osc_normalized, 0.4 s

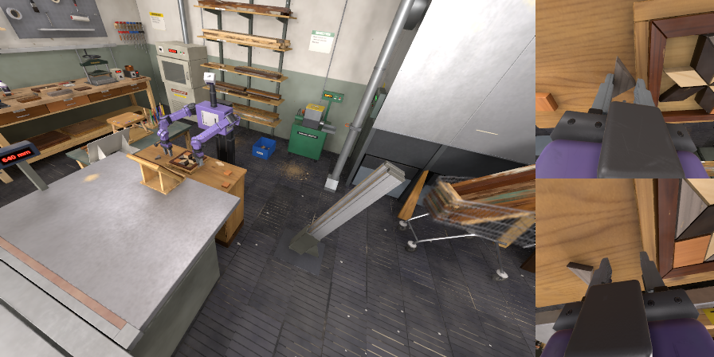R 556 -177 65, 0 0 -100, 5 100 0, 49. L 548 165 81, 0 0 -100, -29 -96 0, 37. Base. Camera 1637 1173 1115, -73 -24 -64, -39 92 10

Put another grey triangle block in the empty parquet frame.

[0.133, -0.404, -0.034, 0.002, -0.002, 0.351, -0.05, -0.166, -0.370, -0.016, 0.014, 0.003, 0.312, 0.42, 0.000, 0.000, 0.000]
